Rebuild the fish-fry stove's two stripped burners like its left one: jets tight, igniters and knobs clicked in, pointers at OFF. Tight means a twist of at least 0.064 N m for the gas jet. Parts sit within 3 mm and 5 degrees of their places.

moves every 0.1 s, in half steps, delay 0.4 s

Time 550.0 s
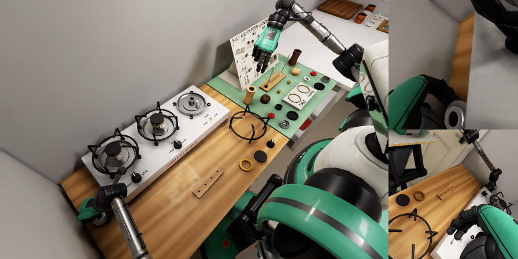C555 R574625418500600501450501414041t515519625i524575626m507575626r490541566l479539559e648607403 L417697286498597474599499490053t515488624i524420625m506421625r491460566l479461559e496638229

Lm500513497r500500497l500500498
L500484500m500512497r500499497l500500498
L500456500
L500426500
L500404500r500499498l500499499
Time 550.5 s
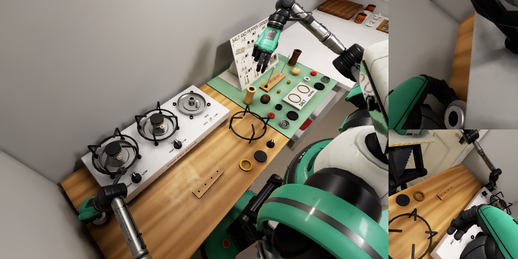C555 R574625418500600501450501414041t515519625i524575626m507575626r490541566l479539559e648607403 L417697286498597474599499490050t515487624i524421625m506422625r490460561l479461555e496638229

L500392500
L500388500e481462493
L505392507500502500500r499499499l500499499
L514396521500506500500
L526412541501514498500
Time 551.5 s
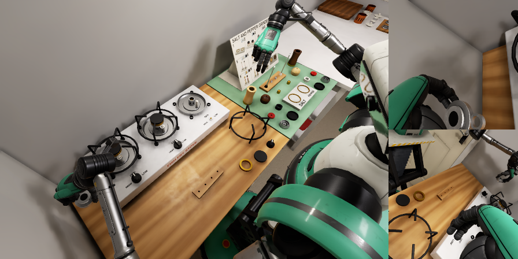C555 R574625418500600501450501414041t515519625i524575626m507575626r490541566l479539559e648607403 L421653292496597475598500482050t515487624i524421625m506422625r490458557l478459551e490627227

L559498591504532497500
L559498591504532497500e495510545
Re504494500 L559498591505534498500
L560498589504534500500
L560498589503532499500
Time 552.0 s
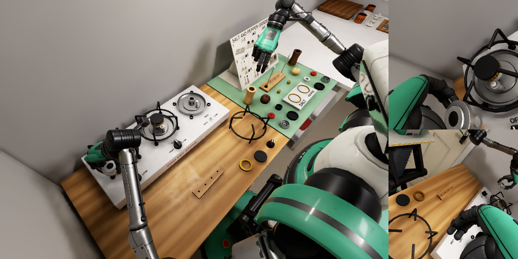C555 R574625418500600501450501414041t515519625i524575626m507575626r490541566l479539559e648607403 L438650319491598481587498451050t515487624i524421625m506422625r490457556l478458551e488632240

L559498591503532499500
L559498591503534499500
L558498588502534501500
L560498589504532502500
L560498589502532501500
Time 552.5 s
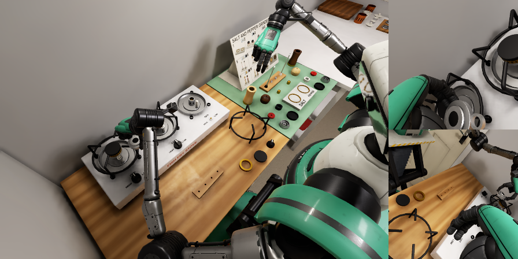C555 R574625418500600501450501414041t515519625i524575626m507575626r490541566l479539559e648607403 L453650342488598486570499428050t515487624i524421625m506422625r490457556l478458551e488634251

L560498589502534501500
L560498589501534503500
L560498589501532503500
L559498591503532504500
L559498591503532504500
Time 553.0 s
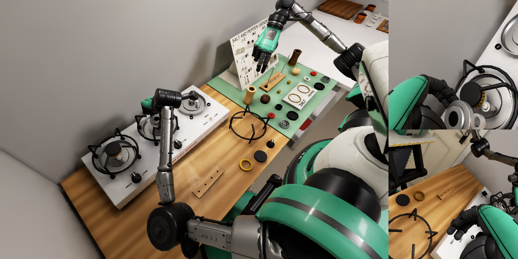C555 R574625418500600501450501414041t515519625i524575626m507575626r490541566l479539559e648607403 L470650370483598492541500409050t515487624i524421625m506422625r490457556l478458551e491635273

L558498588501534503500
L560500589500534504500
L558504588500532504500
L556520583500530504500
L549544575500528504500e543476552
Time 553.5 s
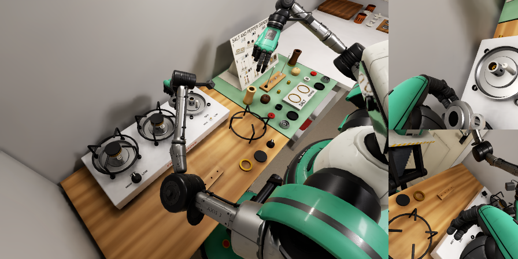C555 R574625418500600501450501414041t515519625i524575626m507575626r490541566l479539559e648607403 L486650395479598498511500401050t515487624i524421625m506422625r490457556l478458551e498630292

L537560555501520503500e528480533
L518562527502510501500e510488512
L503548508e498498499
L497522501e497500496
hold
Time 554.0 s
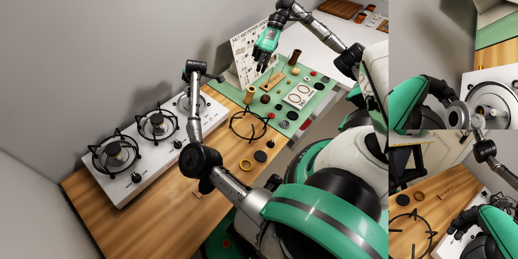C555 R574625418500600501450501414041t515519625i524575626m507575626r490541566l479539559e648606403 L501658416475597502484498401050t515487624i524421625m506422625r490457556l478458551e509623308

hold
hold
L498504499501500498500
L497510501e497496501
L497518501e497492501
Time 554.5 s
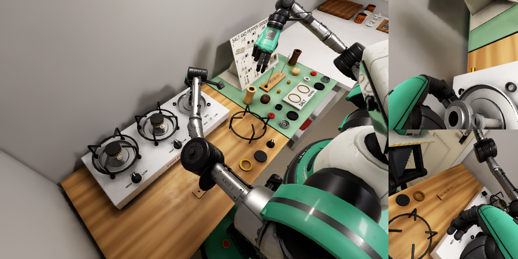C555 R574625418500600501450501414041t515519625i524575626m507575626r490541566l479539559e648606403 L501664417475597504483499401050t515487624i524421625m506422625r490457556l478458551e509622308

L497522501e497492501
L500522500e497496501
L501518498e497498501
hold
L498502499
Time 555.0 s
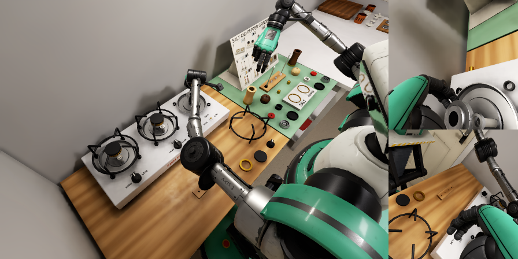C555 R574625418500600501450501414041t515519625i524575626m507575626r490541566l479539559e648606403 L501668417475597504483500401050t515487624i524421625m506422625r490457556l478458551e509621308

hold
hold
Lt501481497i499509499m500509498
L500500500t500494500i500503500m500503500
Lt500501500i500499500m500499500
Lt500501500i500499500m500499500
